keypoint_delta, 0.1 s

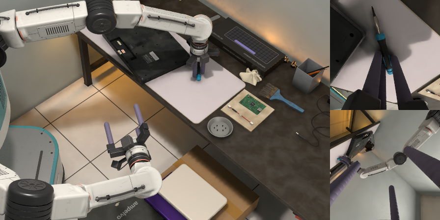R -87 1333 1016, -26 7 96, -97 2 -26, 116. L 172 1566 1453, 2 100 1, 100 -2 -3, 27. Camera 1582, 2 78 62, 100 -3 0

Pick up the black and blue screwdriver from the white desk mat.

R507521545495509483566485530 L494461496491500500509500499
